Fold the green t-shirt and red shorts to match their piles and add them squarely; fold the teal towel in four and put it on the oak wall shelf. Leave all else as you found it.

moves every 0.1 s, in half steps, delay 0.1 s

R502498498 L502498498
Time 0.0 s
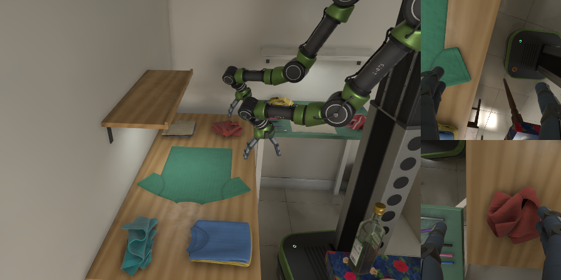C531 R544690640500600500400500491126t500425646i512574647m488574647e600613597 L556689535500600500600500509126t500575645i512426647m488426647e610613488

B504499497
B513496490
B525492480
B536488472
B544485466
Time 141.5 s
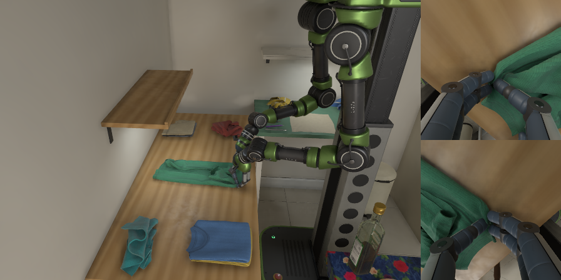C531 R537720560495600496581507558000t500488645i512503647m488501646e634646598 L531720523494600505431492572000t500512645i512496647m488496648e621647470

Rm500485492 Lt500475486i500518489m500519489
R502504500 Lt500477488m500516491
Rm500489493 Li500519490m500512493
Lt500479489
hold
Rt500521489
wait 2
R506494502500500498500 L506494498498502498500
R510484503502500494500 L512484499496502494500
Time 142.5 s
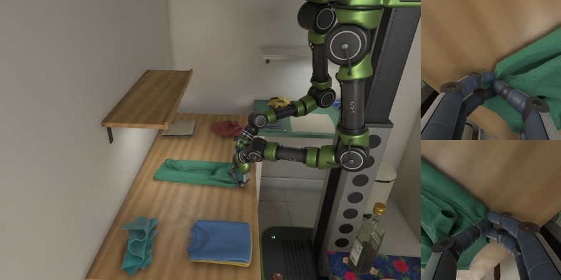C531 R537720560495600496581506558000t500491644i512503647m488497644e634646598 L531720524495600505431493572000t500508644i512496646m488503643e621647470

R516470503503498490500 L520470499497504490500
R518460503503498488500 L524460500495504488500
R522454504503496486500 L526454500495504486500
R522452502503496486500 L526452500493504485500
R524452500503496486500 L528452498495504486500
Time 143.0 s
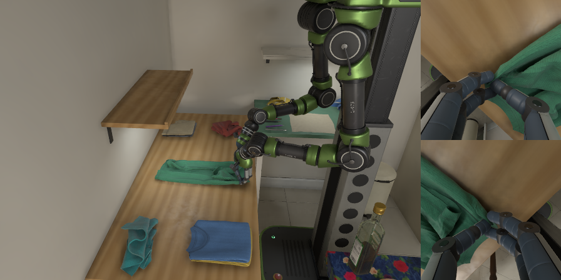C531 R541713561503600498580499560000t500492644i512503647m488496643e635646598 L536713523503600502433501574000t500508644i512496647m488503643e622646470

R526452500501496488500 L528452498495506488500
R528454498501494488500 L530454496497506488500
R530454498499494490500 L532454498499506490500
R532454496499494490500 L534454496499506490500
R534454496499494490500 L534454496501506490500
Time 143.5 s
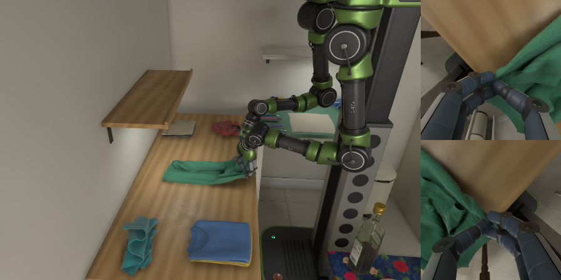C531 R546704560510599499578493562000t500492644i512503647m488496643e636646599 L541704523510599499436507576000t500508644i512496647m488503643e623646469

R534454496499494490500 L532456496501506490500
R532454496499494490500 L532456496501506490500
R530454498499494490500 L528454498499506490500
R528454498499494490500 L526452498499506490500
R524454498499494492500 L522452500499506490500
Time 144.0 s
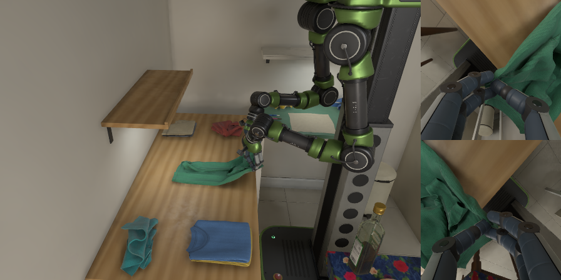C531 R553694559517598498574488566000t500492644i512503647m488496643e638645600 L548694522518598498440512579000t500508644i512496647m488503643e624646468

R520452497499496492500 L520452499501506492500
R516450499498496494500 L518450499500504494500
R516448499 L516448499500504496500
R514448499498496496500 L514448497500502496500
R514446499 L512446499500502496500
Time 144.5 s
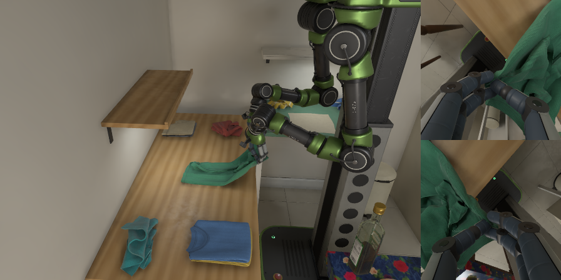C531 R556685559521598498572486568000t500492644i512503647m488496643e637645600 L552685522522598498443514581000t500508644i512496647m488503643e623646468

R510446499498496496500 L510446499500502496500
R508446499 L508446499500504496500
R506454498500498496500 L508454499
R504464500 L504464498
R504478500 L504478500
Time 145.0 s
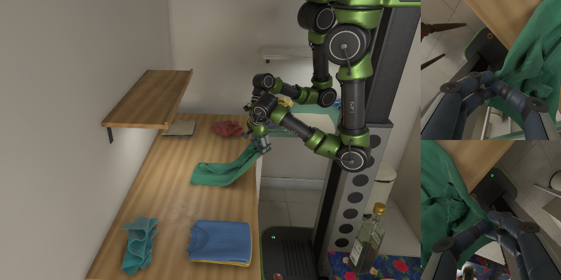C531 R558674559524597498570485569000t500492644i512503647m488496643e634646599 L553673521524597498445515582000t500508644i512495647m488503643e621647470

hold
hold
hold
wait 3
R500506500 L500506500
R502520500e500516500 L502520500e500518500
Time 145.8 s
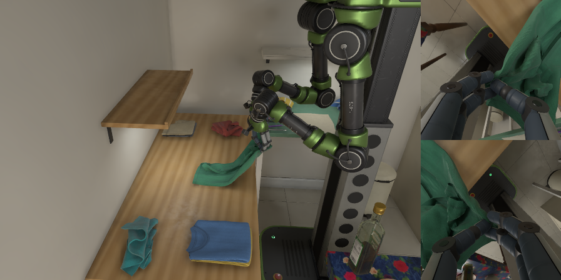C531 R558673559524597498570484569000t500492644i512503647m488496643e634646598 L553673522524597498445516582000t500508644i512495647m488503643e620647470

R502538500e500536500 L502536500e500536500
R502548500e500552500 L502548498e500552500
R502548500e498552500 L500548500e498552502
R500534500e498538500 L500536500e498538502
hold
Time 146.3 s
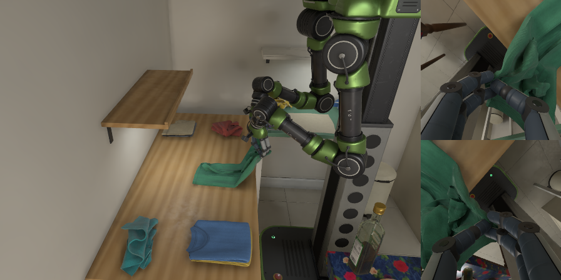C531 R559681559524597498570484569000t500492644i512503647m488496643e634655598 L553681522524597498445516582000t500508644i512495647m488503643e620655470

hold
hold
hold
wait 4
R492496499 L492496499
R480492501 L480490501500498502500
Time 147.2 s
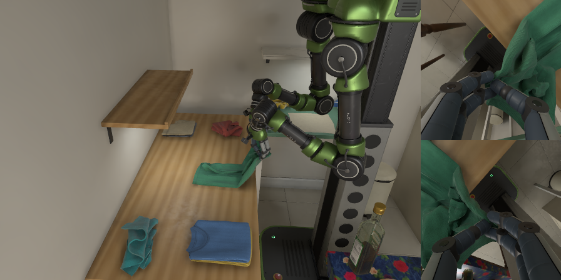C531 R558682559524597498570484569000t500492644i512503647m488496643e633655598 L553682522524597498445516582000t500508644i512495647m488503643e620656470

R464486499500502502500 L464486501
R454484501502504502500 L454482503500496502500
R448484500502504504500 L448484502500496502500
R448486502502506502500 L446486502498494502500
R448488502502504502500 L448488502498494504500
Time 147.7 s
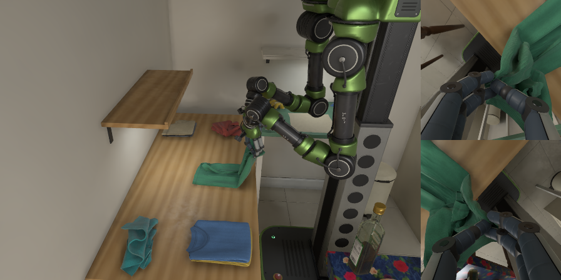C531 R549679559523597498572485568000t500492644i512503647m488496643e625657595 L544679522523597498443515581000t500508644i512495647m488503643e612658475

R448490504502506502500 L448490502498494504500
R448492502502504504500 L450492502500496504500
R450496504502504504500 L450496504500496504500
R450500504502504502500 L450500504500496502500
R450502504500504500500 L450502504498494500500
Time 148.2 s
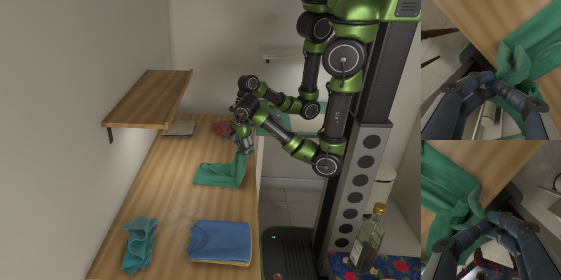C531 R537678560521598498575485565000t500492644i512503647m488496643e615658592 L532678523521598498440515579000t500508644i512495647m488503643e603658480

R450506504500504498500 L448506504
R450510504500504498500 L448510504498496498500
R448514504500504498500 L448516504498496498500
R448518504500504498500 L450518504500496498500
R450522504500504498500 L450520504500496498500
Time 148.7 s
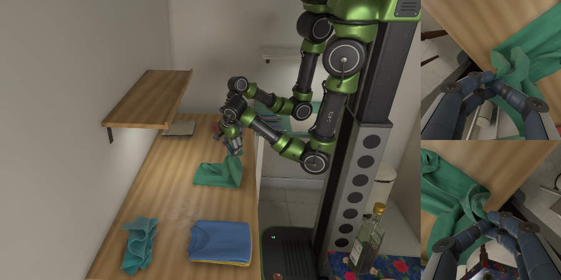C531 R527680561523597498576484563000t500492644i512503647m488496643e605658589 L522680524523597498438517577000t500508644i512495647m488503643e594658483

R450524504502504498500 L452522505500496498500
R452524505502504498500 L452524505498496498500
R452526505502504498500 L452526505498496498500
R454526505500504498500 L454526505498496498500
R456526505500504498500 L454526505498496498500
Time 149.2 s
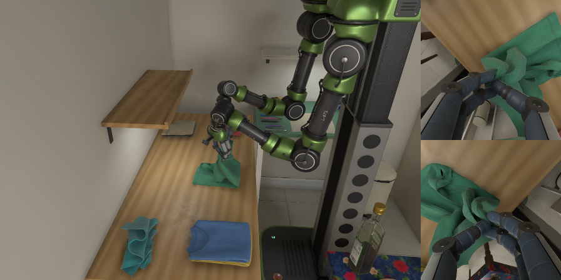C531 R516686562525597498577481561000t500492644i512503647m488496643e596657588 L512685525525597497436519575000t500508644i512495647m488503643e585657486

R456526505500504496500 L456526505498496498500
R456526505 L456528505498496498500
R458530505500504496500 L458530505
R458532503 L458532503500498498500
R460534503500502498500 L460534503500498496500
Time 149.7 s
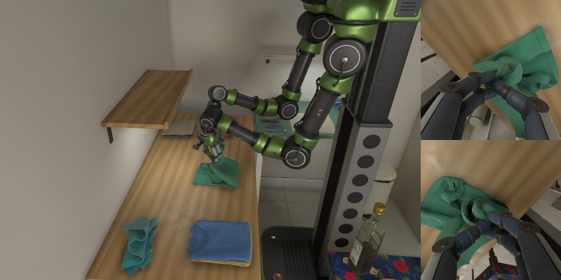C531 R507692563528596497578479559000t500492644i512503647m488496643e588656587 L502692526528596497435521573000t500508644i512495647m488503643e578655488

R460534503500502498500 L460536503
R462538503500502498500 L462538503498498496500
R464538503500504498500 L464538503498498498500
R470532504500502498500 L470532504
R478524502500502498500 L478524502500498500500
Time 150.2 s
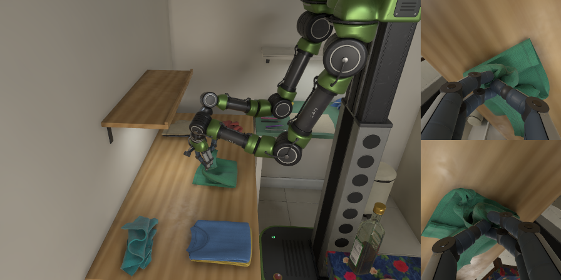C531 R499699564530595497579477557000t500492644i512503647m488496643e581654587 L494699527531595497435524572000t500508644i512495647m488503643e571653490

R488514501 L488512501500498500500
hold
hold
hold
hold
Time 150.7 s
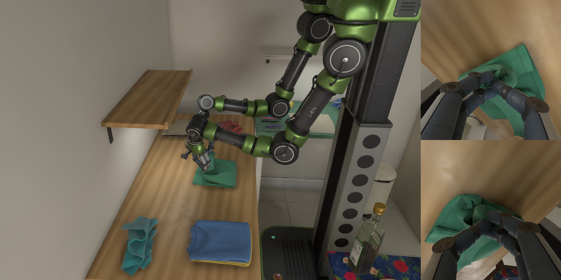C531 R497701564531595497579477557000t500492644i512503647m488496643e579653587 L492701527531595497434524571000t500508644i512495647m488503643e569652491

hold
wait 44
R500504500500500494500 L500504500500500494500
R500508500501500490500 L500510500499500490500
R498514502499500484500 L496516500499500484500
R496518502500500478500 L494520502497500480500
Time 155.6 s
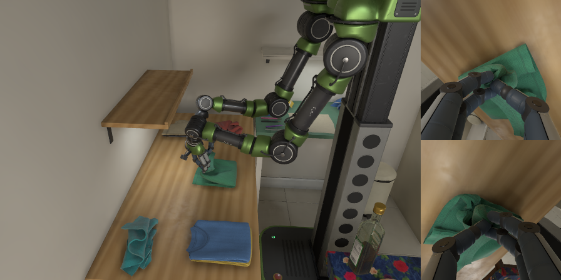C531 R497703564536593497577472557000t500492644i512503647m488496643e577652586 L492703527537593496436528571000t500508644i512495647m488503643e566651491

R494520502498500476500 L494520502498500476500
R494520500498500474500 L494520502498500476500
R496518500498500476500 L494518500498500474500
R496514502498500476500 L496516500498500476500
R494514502498500476500 L494514500498500476500
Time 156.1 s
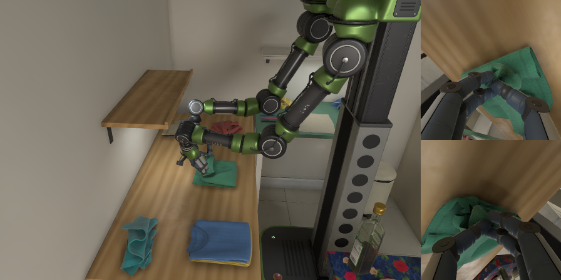C531 R496707564553585495571459558000t500492644i512503647m488496643e566647586 L491707527553585495442541571000t500508644i512495647m488503643e556646494

R492514501498500476500 L494514500498500476500
R492514499498500474500 L492514501498500474500
R492512501498500474500 L492512501498500474500
R492510501498500474500 L492510501498500476500
R494508502498500476500 L492508501498500476500
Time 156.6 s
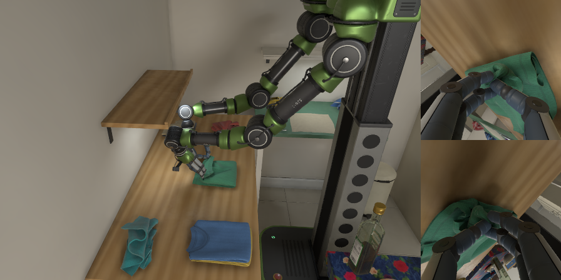C531 R494710565567574494563449558000t500492644i512503647m488496643e552638585 L489710527566574493450551570000t500508644i512495647m488503643e542636497

R496506500497500480500 L494506500497500480500
R498502500499500486500 L498502500499500486500
R500500500 L502500498499500492500
hold
L506496498
